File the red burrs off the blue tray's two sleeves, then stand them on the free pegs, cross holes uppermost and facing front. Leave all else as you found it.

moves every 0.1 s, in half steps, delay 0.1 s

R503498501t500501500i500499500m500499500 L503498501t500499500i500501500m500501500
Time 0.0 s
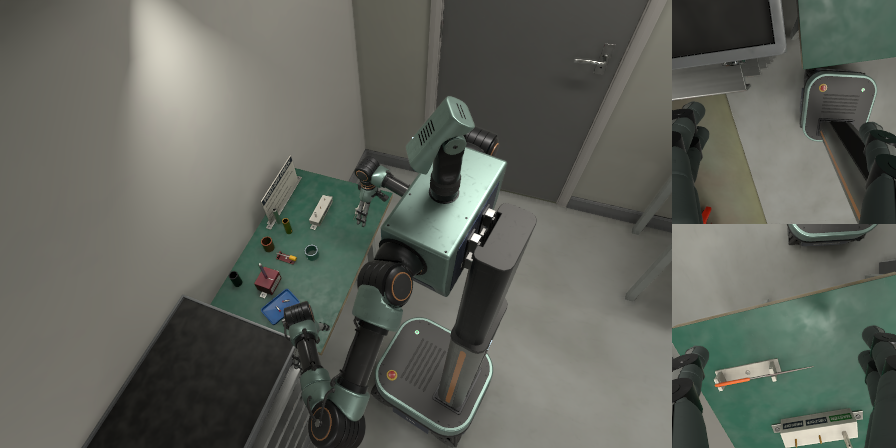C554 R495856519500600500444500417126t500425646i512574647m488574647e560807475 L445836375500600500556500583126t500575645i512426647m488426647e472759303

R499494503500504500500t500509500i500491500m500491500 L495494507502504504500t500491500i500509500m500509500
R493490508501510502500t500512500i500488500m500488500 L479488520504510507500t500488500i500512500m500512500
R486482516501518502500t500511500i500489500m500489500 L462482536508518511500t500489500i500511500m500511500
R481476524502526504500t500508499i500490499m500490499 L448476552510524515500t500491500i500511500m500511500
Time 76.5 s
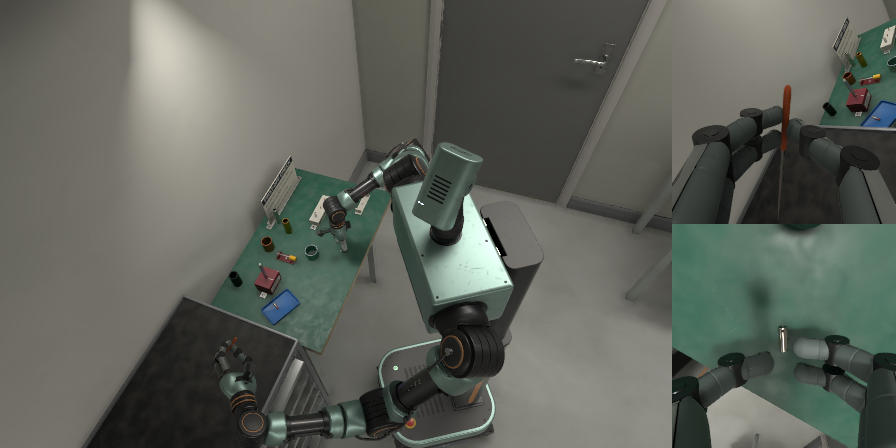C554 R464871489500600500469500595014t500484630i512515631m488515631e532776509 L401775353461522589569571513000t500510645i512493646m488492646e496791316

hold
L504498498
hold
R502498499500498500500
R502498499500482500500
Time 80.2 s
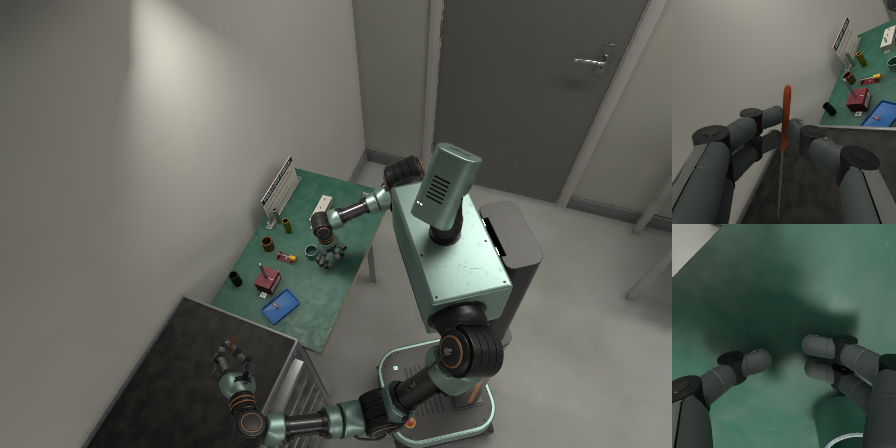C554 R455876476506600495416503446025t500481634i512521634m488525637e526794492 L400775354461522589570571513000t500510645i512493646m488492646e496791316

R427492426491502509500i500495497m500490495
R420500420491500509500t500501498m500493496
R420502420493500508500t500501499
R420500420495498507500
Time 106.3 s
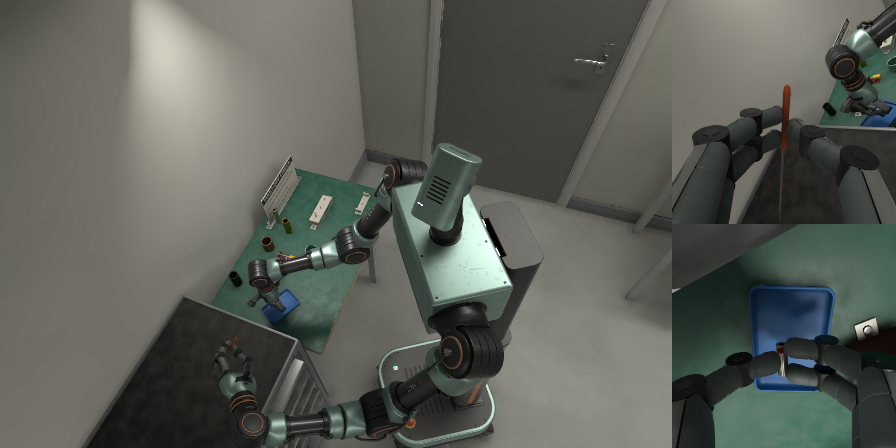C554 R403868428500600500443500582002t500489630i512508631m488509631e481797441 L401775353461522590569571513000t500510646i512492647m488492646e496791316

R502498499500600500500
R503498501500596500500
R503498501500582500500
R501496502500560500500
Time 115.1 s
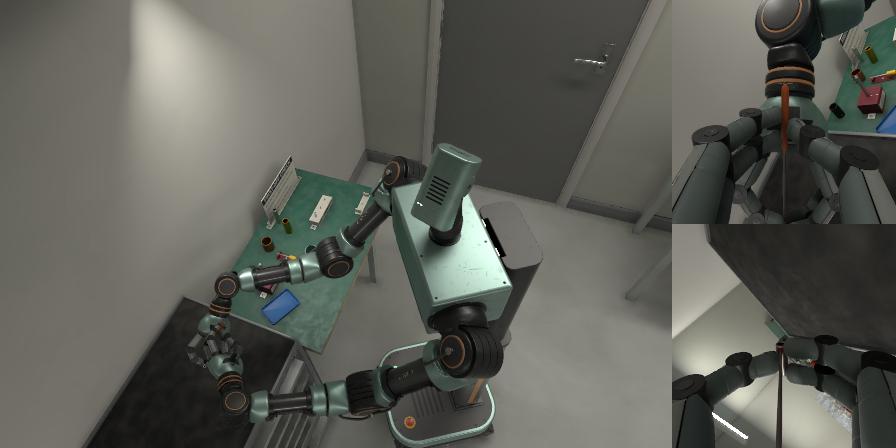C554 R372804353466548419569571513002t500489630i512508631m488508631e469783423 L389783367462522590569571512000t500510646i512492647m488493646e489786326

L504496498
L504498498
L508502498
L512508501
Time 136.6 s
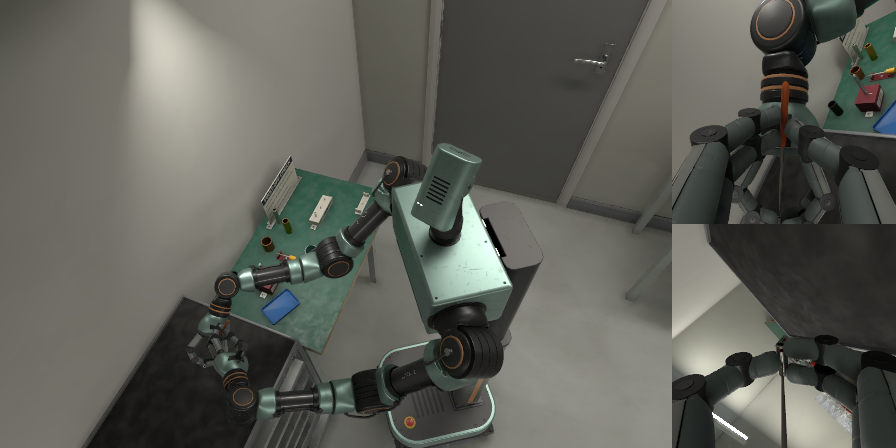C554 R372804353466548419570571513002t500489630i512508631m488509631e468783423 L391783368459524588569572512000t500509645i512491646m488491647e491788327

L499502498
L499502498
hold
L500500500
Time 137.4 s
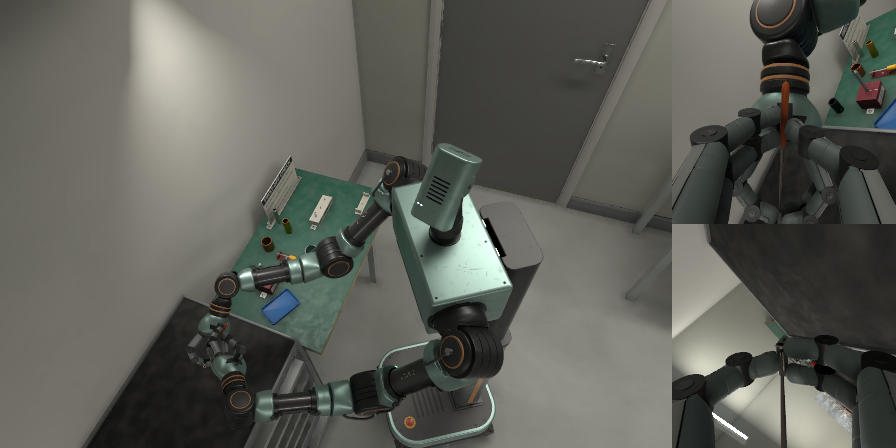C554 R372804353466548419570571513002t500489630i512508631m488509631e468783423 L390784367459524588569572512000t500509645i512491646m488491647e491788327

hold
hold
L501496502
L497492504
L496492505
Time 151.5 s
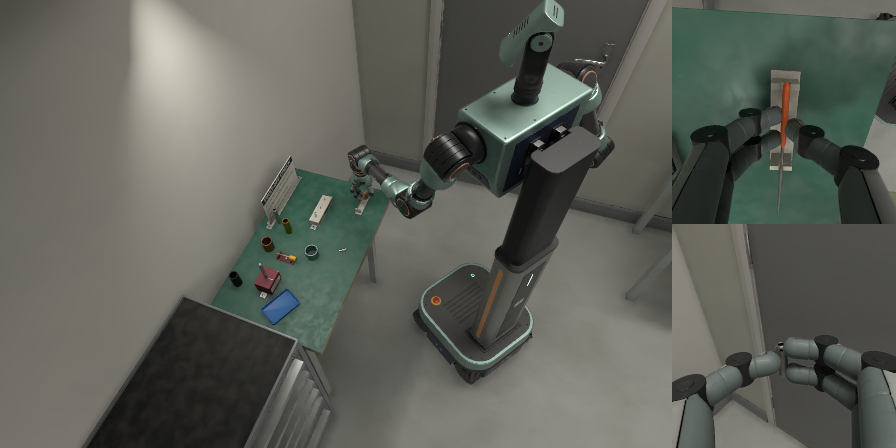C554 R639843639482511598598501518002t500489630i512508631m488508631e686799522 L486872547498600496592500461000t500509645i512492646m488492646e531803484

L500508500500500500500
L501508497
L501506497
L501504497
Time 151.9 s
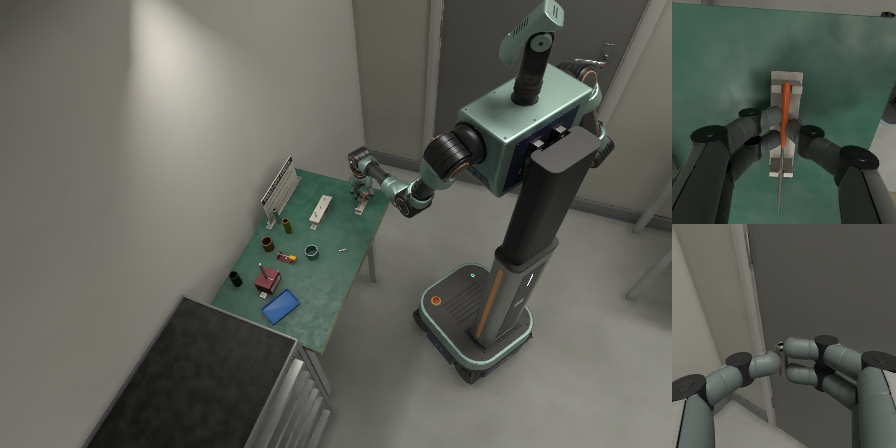C554 R639843639482511598598501518002t500489630i512508631m488508631e686799522 L486874548498600496592500461000t500509645i512492646m488492646e531802485

hold
Lt500489495i500509496m500508497
Lt500496499i500503499m500503499
Lt500501500i500499500m500499500
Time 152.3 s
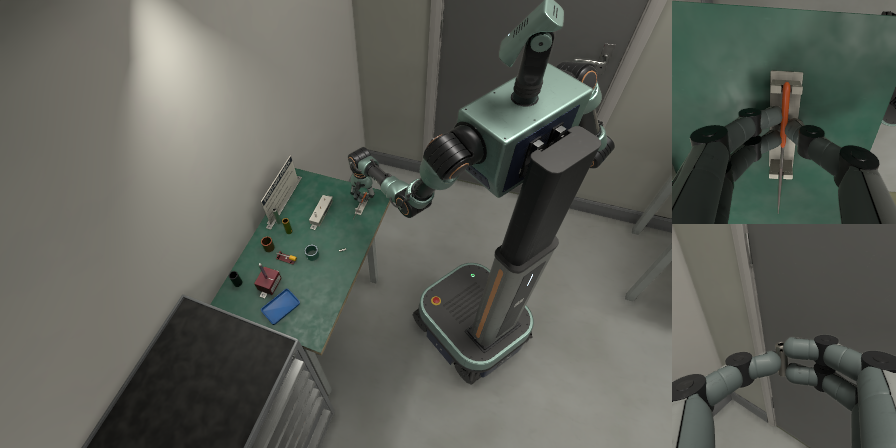C554 R639843639482511598598501518002t500489630i512508631m488508631e686799522 L486875547498600496592500461000t500509645i512492646m488491647e531802485

Lt500502500i500498500m500498500
L501500497t500503500i500497500m500497500
Lt500504500i500496500m500496500
Lt500505500i500495500m500495500
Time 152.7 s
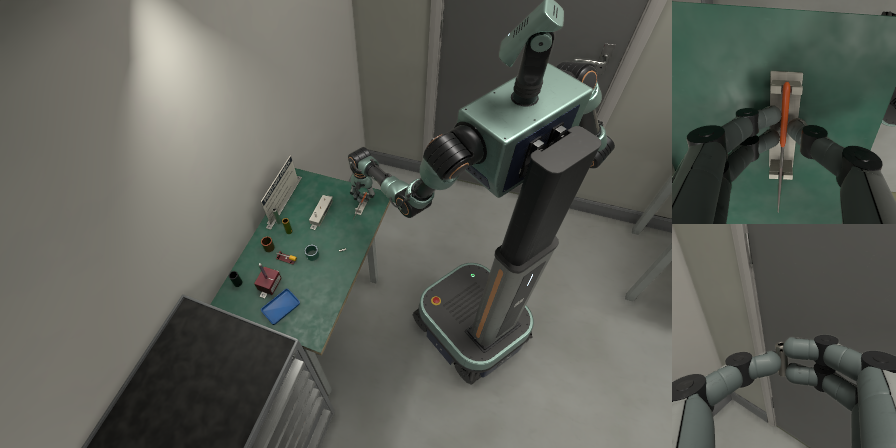C554 R639843639482511598598501518002t500489630i512508631m488508631e686799522 L486875547498600496592500461007t500513646i512488646m488488647e531802485

hold
Lm500498500
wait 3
L499496498
L499490498
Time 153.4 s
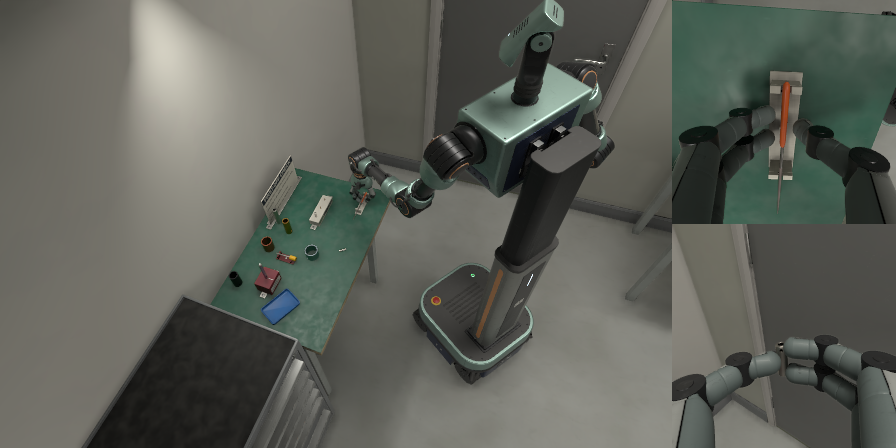C554 R639843639482511598598501518002t500489630i512508631m488508631e686799522 L486875547498600496592500461014t500516646i512485646m488485647e531802485

L502484499
L501476497
L501468497t500504500i500496500m500496500
L502448495t500512500i500488500m500488500
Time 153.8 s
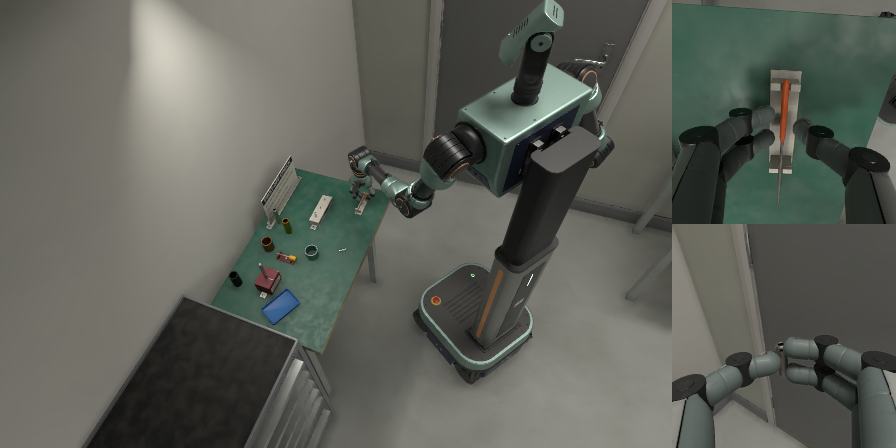C554 R639843639482511598598501518002t500489630i512508631m488508631e686799522 L486871547498600496592500461015t500516646i512485646m488485647e532803484

L507434487t500520500i500480500m500480500
Ri500494497m500495497 L523440458t500519500i500481500m500481500
L541458428
L552468409500498500500
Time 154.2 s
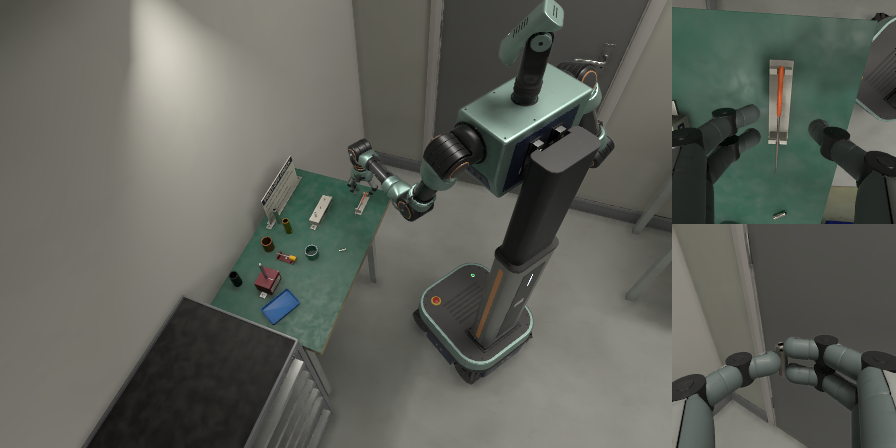C554 R639843640482511598598501518002t500489630i512508631m488508631e686799522 L488861544498600496592500461047t500533646i512469647m488469647e533804480

R500496496 L554472409m500497500
L554472410
L554468417
L545470436499502498500
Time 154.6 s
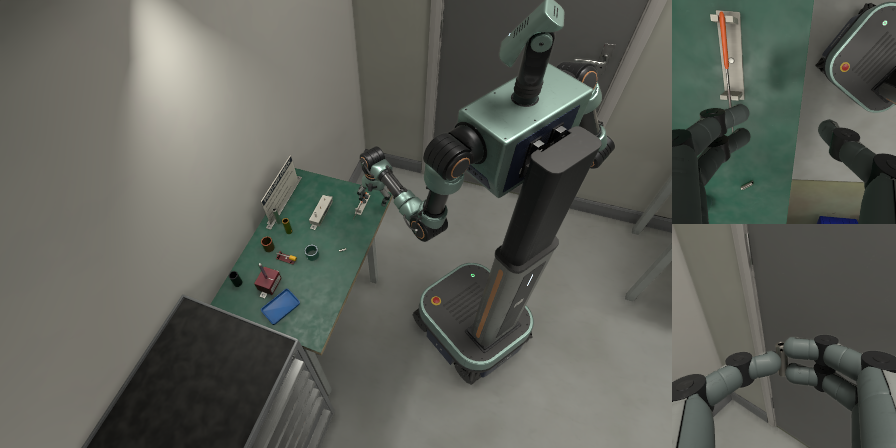C554 R639843639482510598598501518002t500489630i512508631m488508631e686799522 L501854524498600497592501461059t500539646i512463646m488463647e545808458

L534476453
L517486473
hold
hold
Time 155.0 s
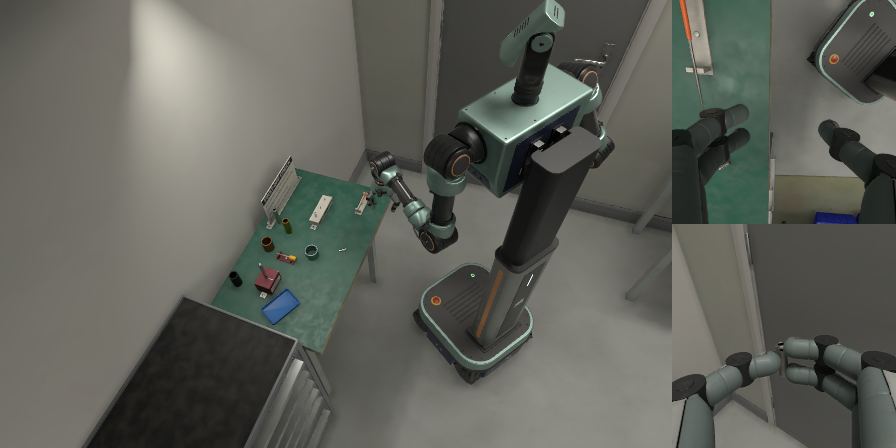C554 R639843639482511598598501518002t500489630i512508631m488508631e685799522 L507850516498600497592500460059t500539646i512463646m488462647e548807452

hold
hold
hold
B500503505
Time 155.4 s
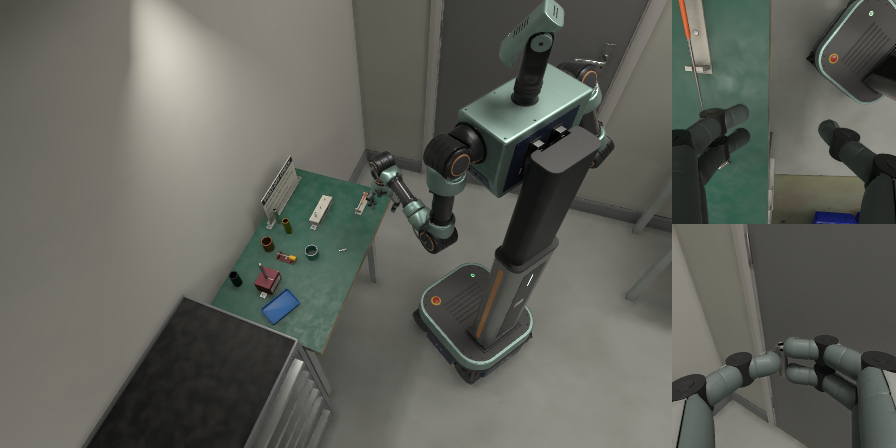C554 R639843639482511598598501518002t500489630i512508631m488508631e685799522 L507850516499600496592500461059t500539646i512463646m488462647e548807452

B501506513
B502511523
B503515532
B503520542
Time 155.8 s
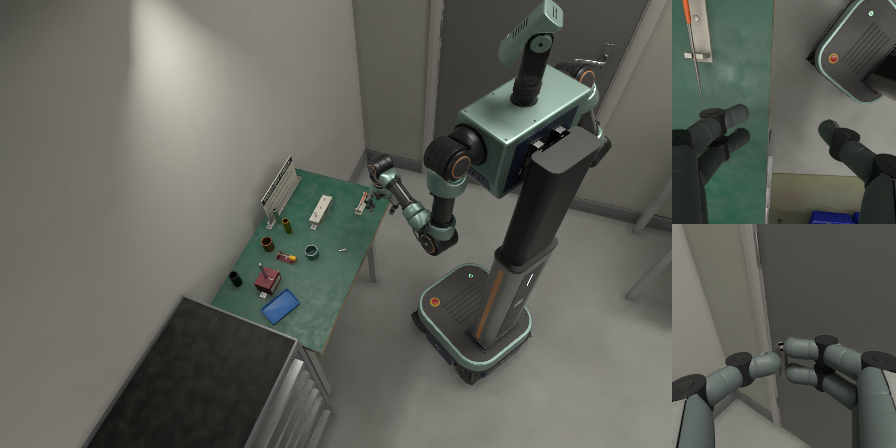C554 R629843639478511597598501522002t500489630i512508631m488508631e679799525 L503849510499600496594500465059t500539646i512463646m488462647e546807447

B504524551
B504528559
B504531564
B504534572
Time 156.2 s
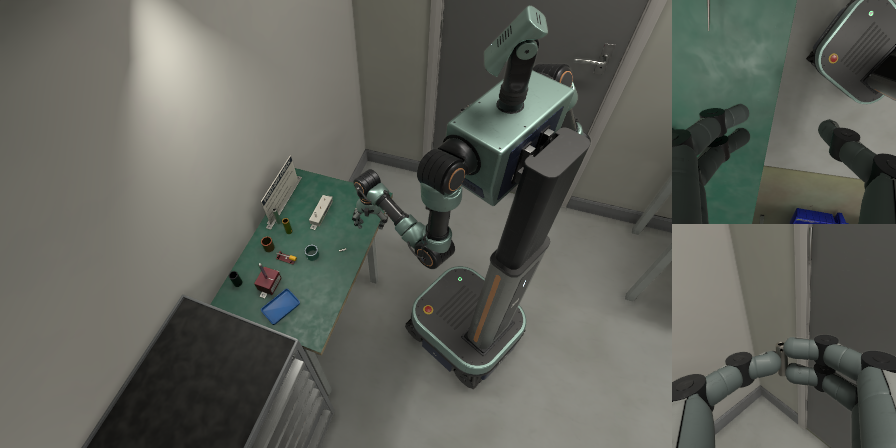C554 R595843636464511593593501536002t500489630i512508631m488508631e661799531 L490850489499600496598500479059t500539646i512463646m488462647e542807432

B505536576
B505537580
B505539583
B505540585
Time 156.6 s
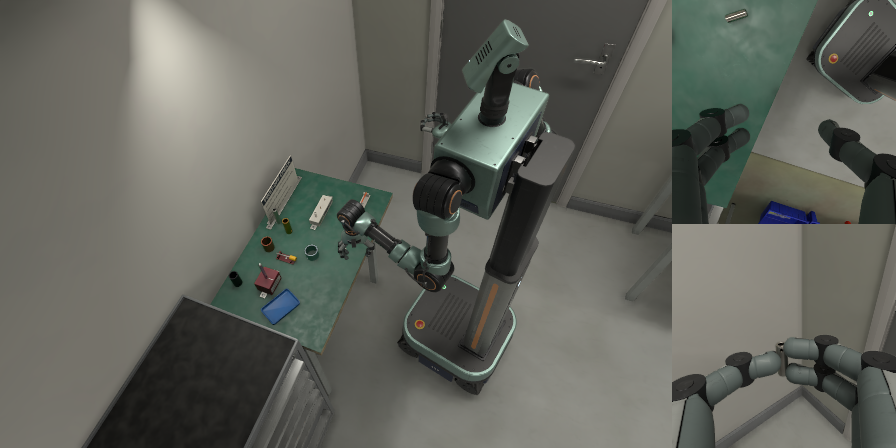C554 R553843624447511584584501554002t500489630i512508631m488508631e641799533 L478850460500600496600500499059t500539646i512463646m488462647e541807416

B505541586
R503496496502500499500 B504540585
B504539583
B505538581
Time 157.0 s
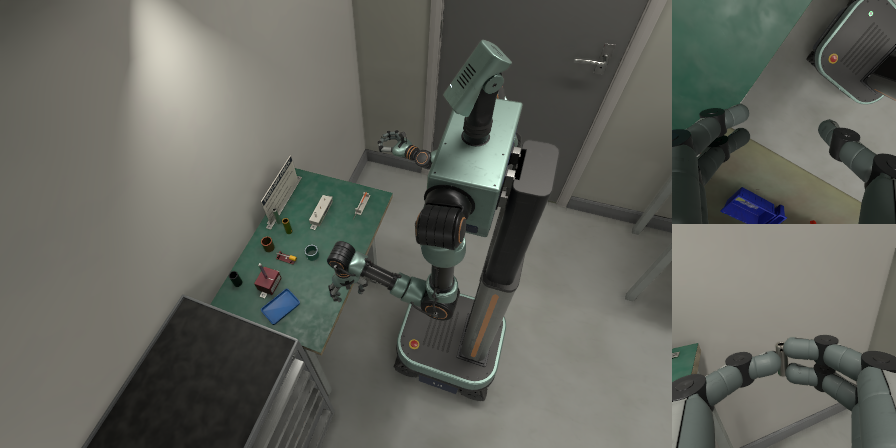C554 R500843594426511566567500575002t500489630i512508631m488508631e606799530 L472850416501600496597500526059t500539646i512463646m488462647e545807388

L504498500 B505537577
B504534572
B504530565
R503498501 B504527559
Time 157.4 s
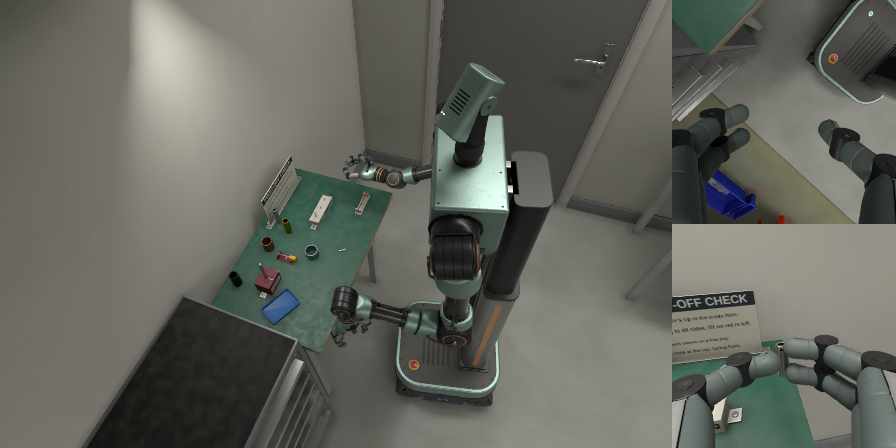C554 R464843561413510549549500587002t500489630i512508631m488508631e583799521 L476850380502600497589500546059t500539646i512463646m488462647e553807369

B504524551
B503520542
B502515532
B502511523
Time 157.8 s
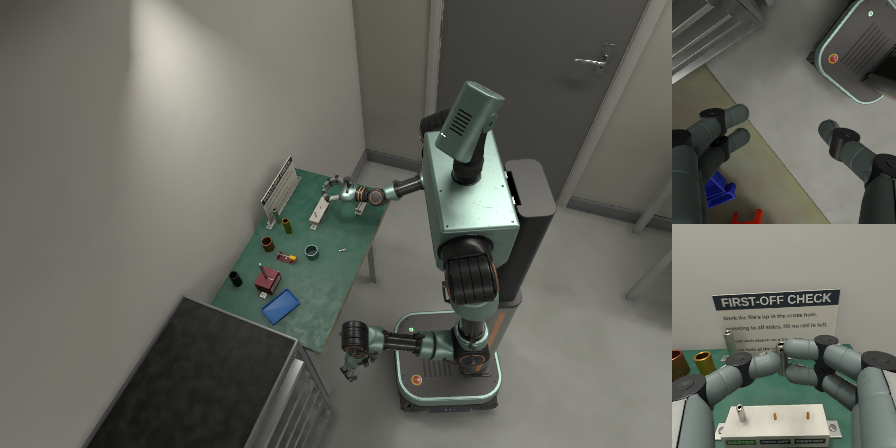C554 R447843538408510537537500593002t500489630i512508631m488508631e572799515 L482850360502600497582500557059t500539646i512463646m488462647e559807361

B501506513
hold
hold
hold
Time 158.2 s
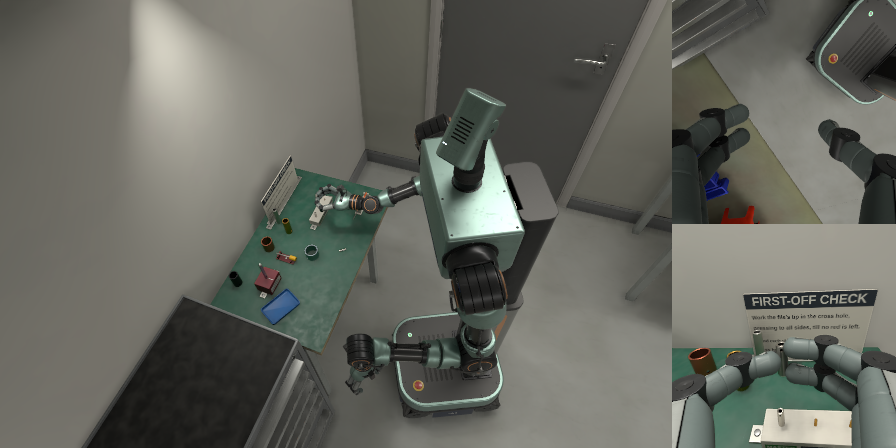C554 R442843529406510533533500594002t500489630i512508631m488508631e567799512 L485850353502600497579500561059t500539646i512463646m488462647e561807358

hold
hold
hold
R501512506
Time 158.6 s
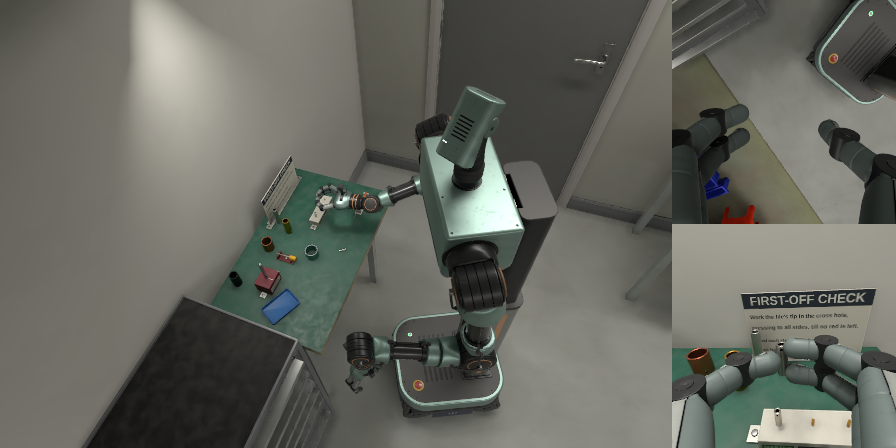C554 R442843529406510533533500594002t500489630i512508631m488508631e567799512 L485850354502600497579500561059t500539646i512463646m488462647e561807358

R499530516500502500500
R497550529500504500500
R495560534500504500500
R494562532500504500500
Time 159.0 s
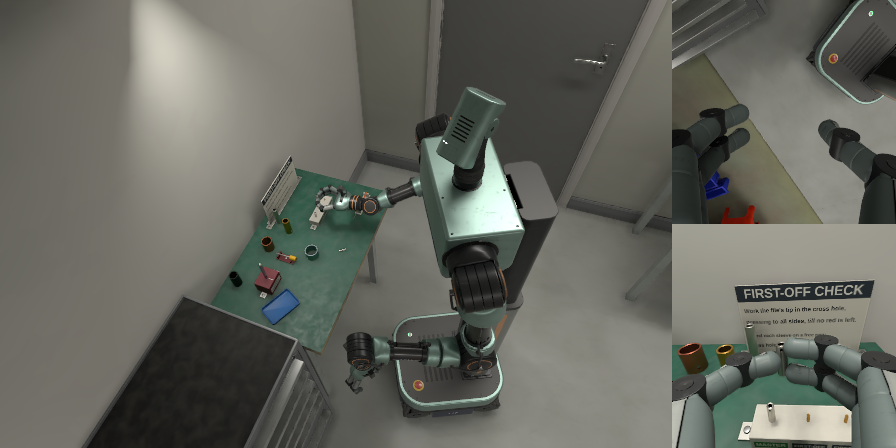C554 R442850534407510534535500594002t500489630i512508631m488508631e562801511 L485850354502600497579500561059t500539646i512463646m488462647e561807358

R496554527500504500500
R499542516
R502534508
R501528502
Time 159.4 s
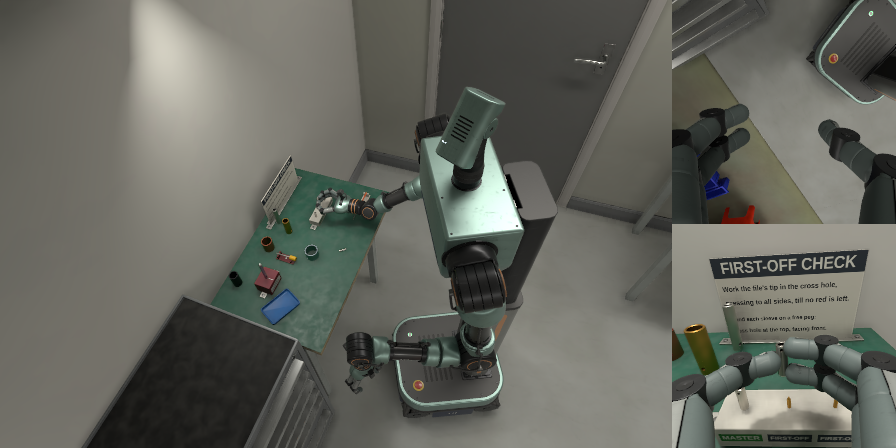C554 R441860538407510536536500593002t500489630i512508631m488508631e555803509 L485850354503600497579500561059t500539646i512463646m488462647e561807358

R502522499
hold
R502502499
hold
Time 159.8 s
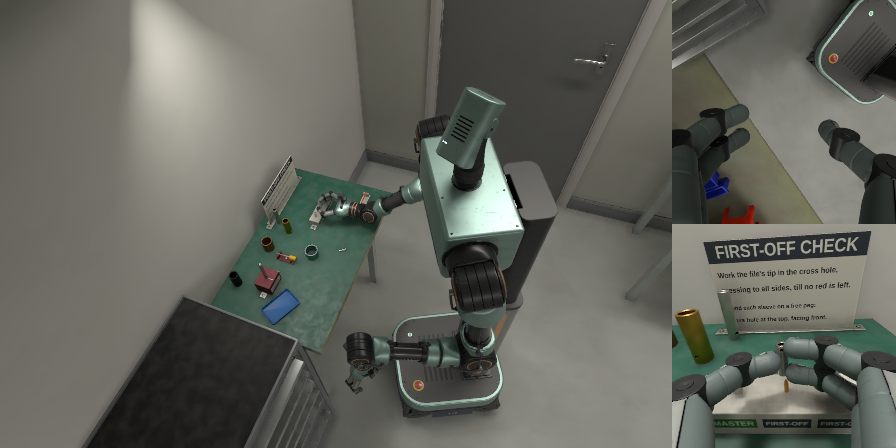C554 R440865539407510536536500593002t500489630i512508631m488508631e551804507 L485850354503600497579500561059t500539646i512463646m488462647e561807358

R503498501
hold
hold
hold
hold
R503498501
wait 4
R503500501
R503504501498502501500
R503504501
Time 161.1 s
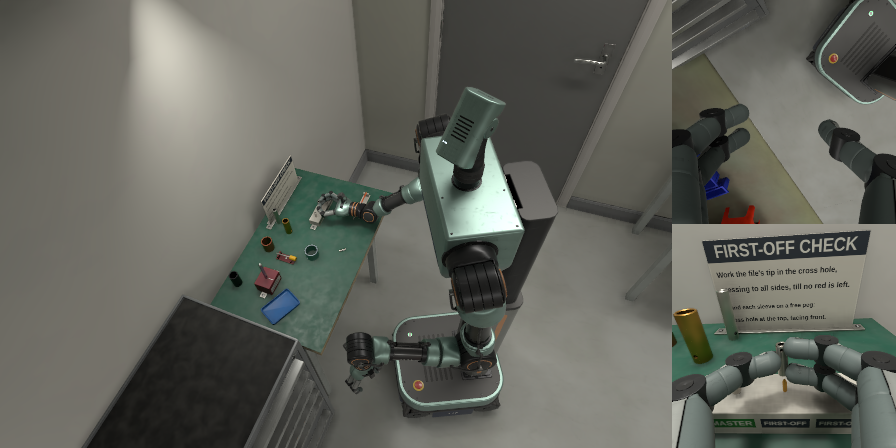C554 R441866539407510536536500593002t500489630i512508631m488508631e551804507 L485850354503600497579500561059t500539646i512463646m488462647e561807358

R502506499
R502506499
R502506499
R502506499
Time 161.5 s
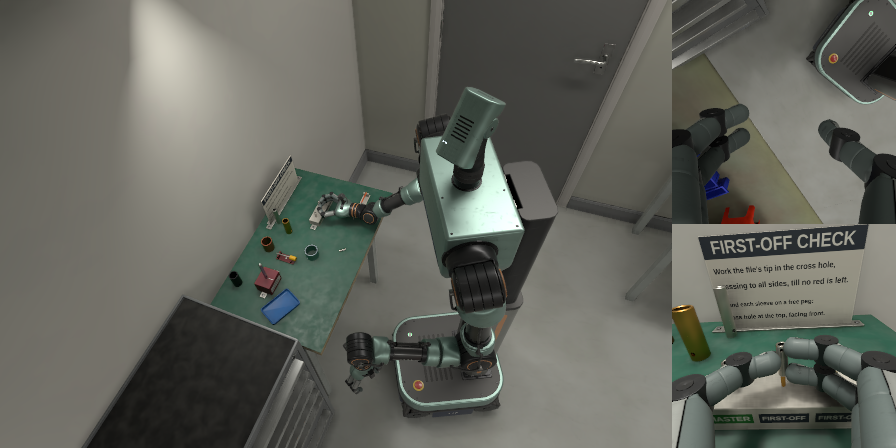C554 R441867539408510537537500593002t500489630i512508631m488508631e550804507 L485850354503600497579500561059t500539646i512463646m488462647e561807358

R504506498
R502506499
R503504501
R503502501
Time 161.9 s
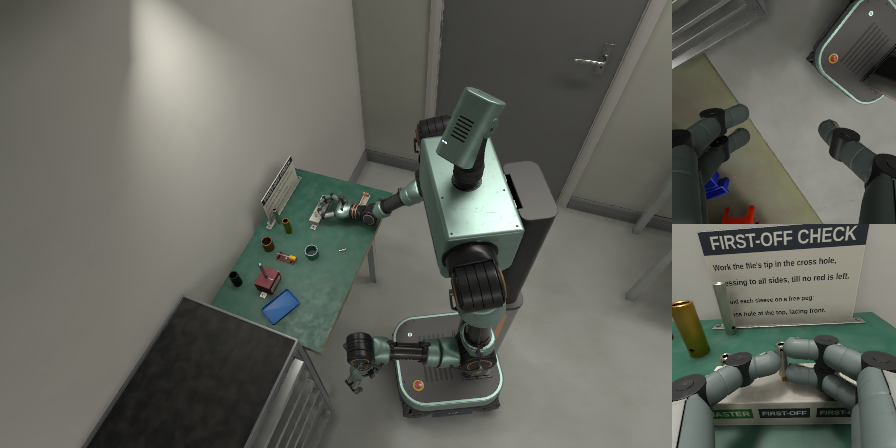C554 R441869539408510537537500593002t500489630i512508631m488508631e548805506 L485850354503600497579500561059t500539646i512463646m488462647e561807358

hold
R502500499
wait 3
Rt500504498i500497498m500497498
Rt500499500i500499500m500499500
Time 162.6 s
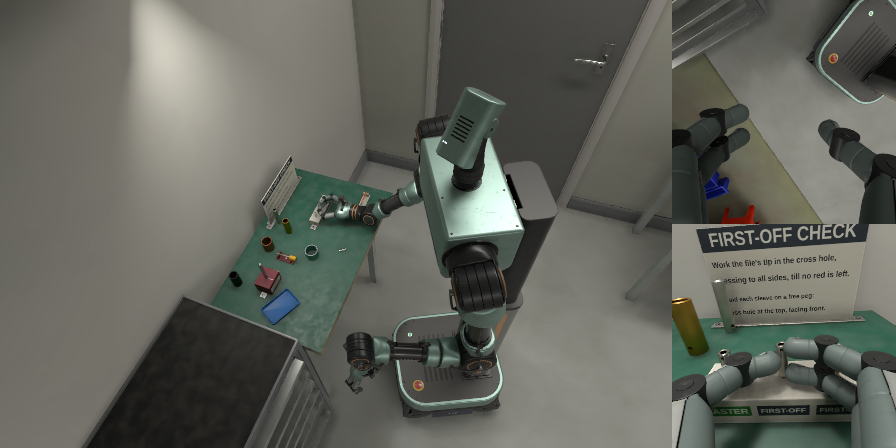C554 R441870539408510537537501593002t500489630i512508631m488508631e547805506 L485850354503600497579500561059t500539646i512463646m488462647e561807358

Rt500498500i500502500m500502500
Rt500497500i500503500m500503500
Rt500496500i500505500m500505500
Ri500505500m500505500
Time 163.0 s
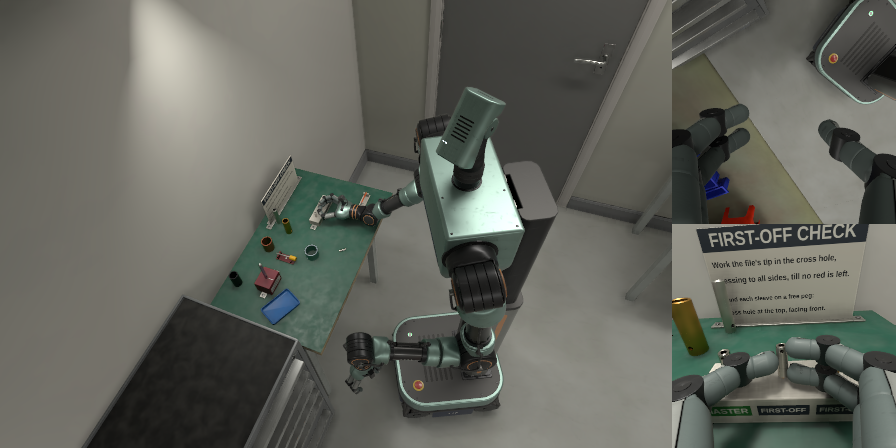C554 R441870539408510537537501593006t500487630i512510631m488510631e547805506 L485850354503600497579500561059t500539646i512463646m488462647e561807358

hold
Rt500500499
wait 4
R506498499i500500499
R510496497
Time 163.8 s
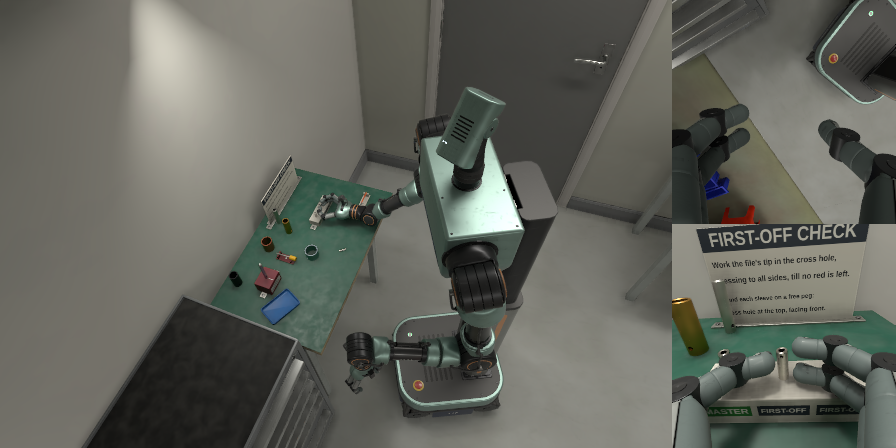C554 R441870539408510537537501593012t500485629i512514631m488514631e547805506 L485850354503600497579500561059t500539646i512463646m488462647e561807358

R512494496
R512490493
R513484495
R512476496
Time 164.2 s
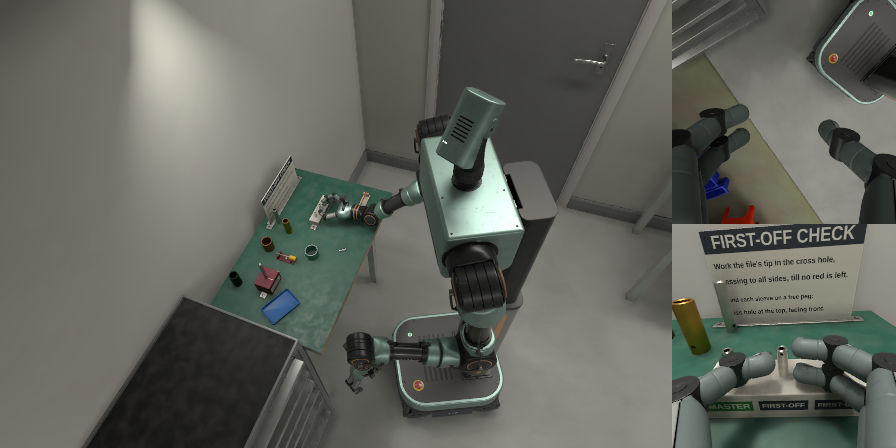C554 R443868538408511537537501593012t500485629i512514630m488514631e551804506 L485850354502600497579500561059t500539646i512463646m488462647e561807358

R508474498
R505476497
R504484498
R502490499
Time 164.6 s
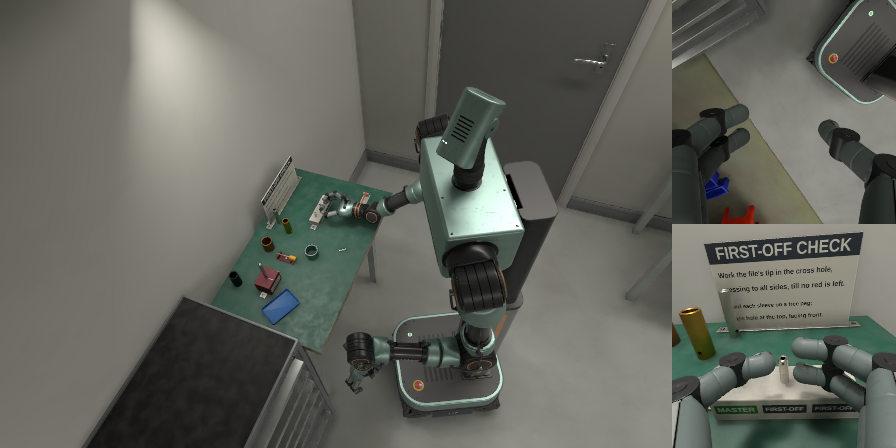C554 R444864538408510537537500593012t500485629i512514630m488514631e556804508 L485850354503600497579500561059t500539646i512463646m488462647e561807358

hold
hold
hold
R503480501t500499500i500501500
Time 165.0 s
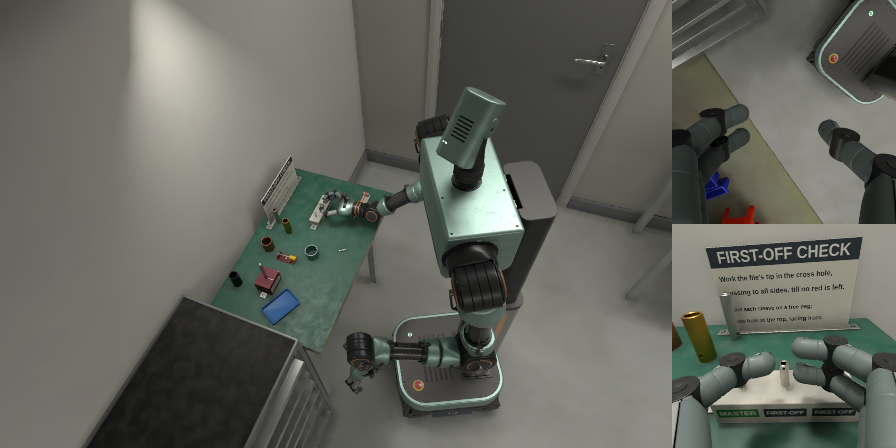C554 R444863538408510537537500593012t500485629i512514630m488514631e556803508 L485850354503600497579500561059t500539646i512463646m488462647e561807358

R502460499500498500500
R498444488499494498500
R495440473497486495500
R492458455495476491500
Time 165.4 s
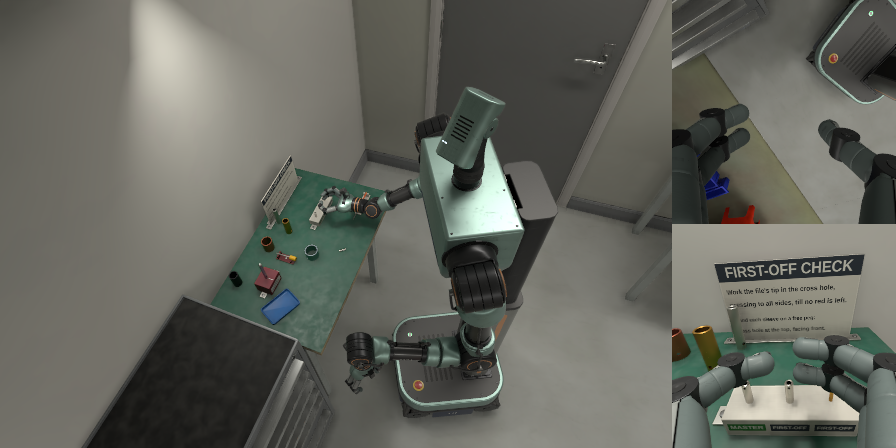C554 R443854535406513533533501594014t500484629i512515630m488514631e563800512 L485850354503600497579500561059t500539646i512463646m488462647e561807358

R489484440496470488500
R492502434494468485500
R494510433495466482500
R500514436496468480500
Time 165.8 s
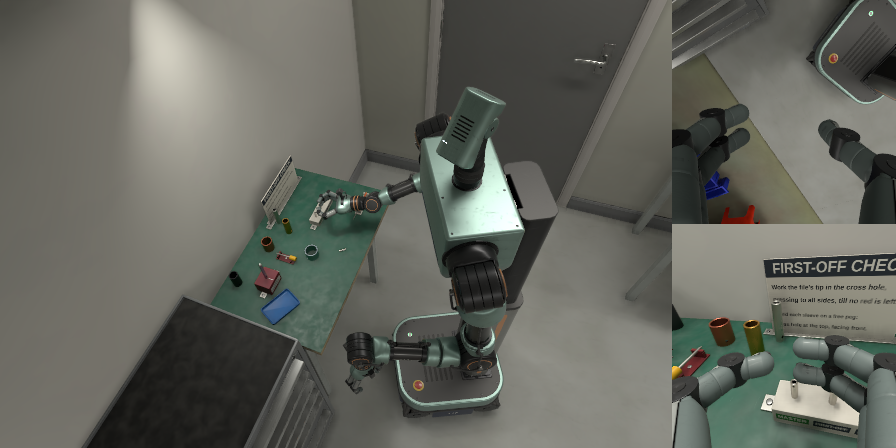C554 R441853523403522514514502599014t500484629i512515630m488514631e566799515 L485850354503600497579500561059t500539646i512463646m488462647e561807358

R505518436497470477500
R511522440499472473500
R517526441500472470500
R520526449501476468500
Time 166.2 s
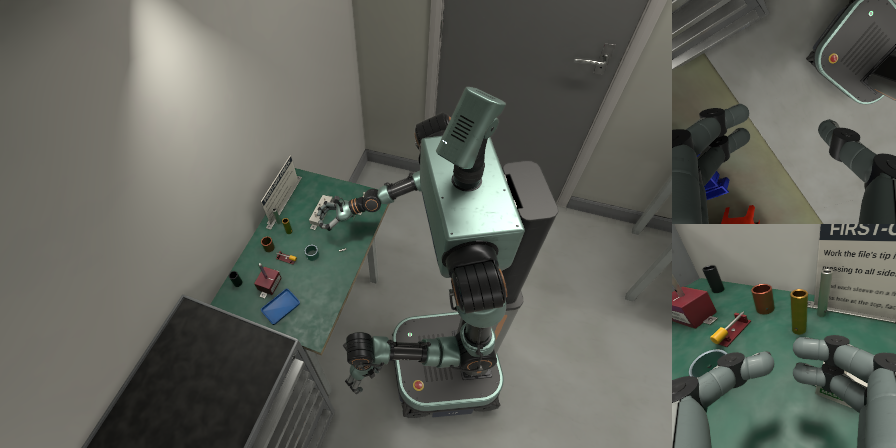C554 R443859509409541492492502600014t500484629i512515630m488514631e567798516 L485850354502600497579500561059t500539646i512463646m488462647e561807358

R521528455505478466500
R523528466506484465500
R525528471508486464500
R526528477511488465500
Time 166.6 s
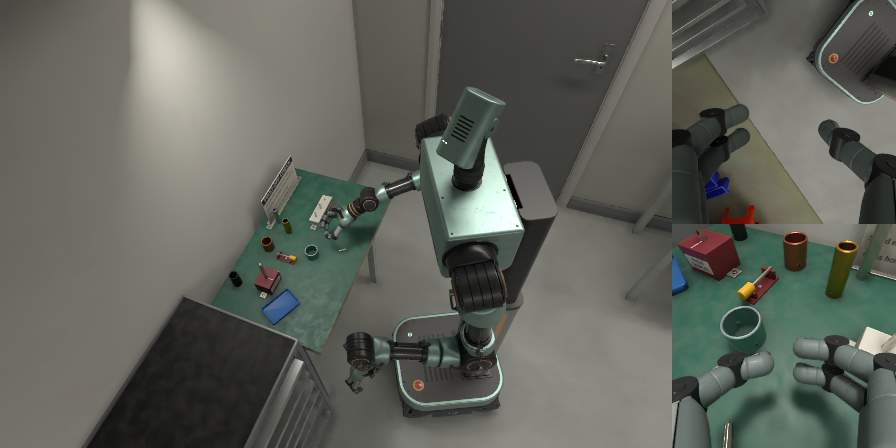C554 R448866501424563483480502598014t500484629i512515630m488514631e566798515 L485850354502600497579500561059t500539646i512463646m488462647e561807358

R527526483511490465500
R527524488513492464500
R527518490513494464500
R527514490514496463500
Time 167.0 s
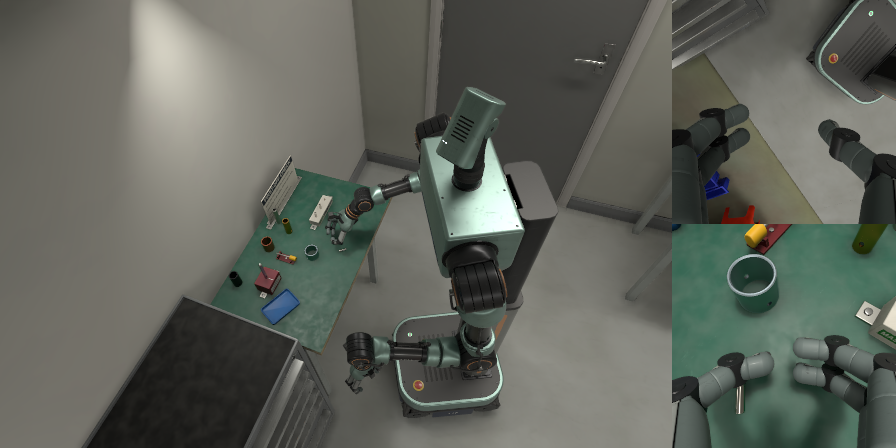C554 R454872498443581486474499597014t500484629i512515630m488514631e563800513 L485850354502600497579500561059t500539646i512463646m488462647e561807358

R526510493513498461500
R523504492512498462500
R522498491512498462500
R520492487512500462500
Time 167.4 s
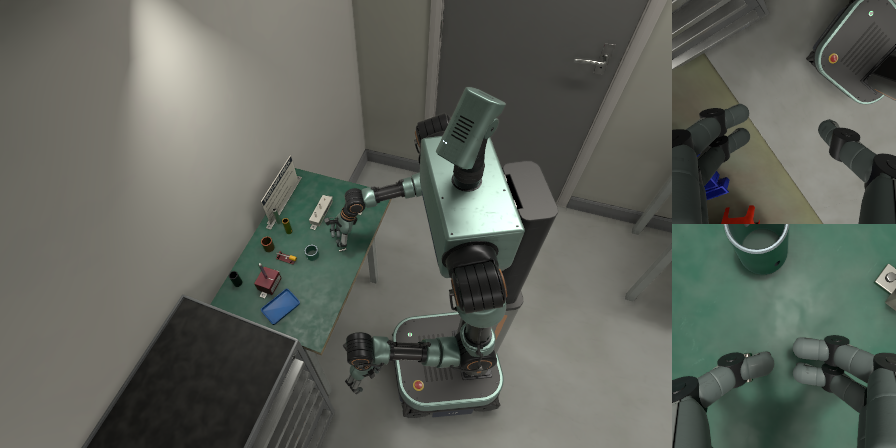C554 R459873497467594494472497596014t500484629i512515630m488514631e557804507 L485850354502600497579500561059t500539646i512463646m488462647e561807358

R519486481510500463500
R516484474507498462500
R512488471505498466500
R508504473502498474500
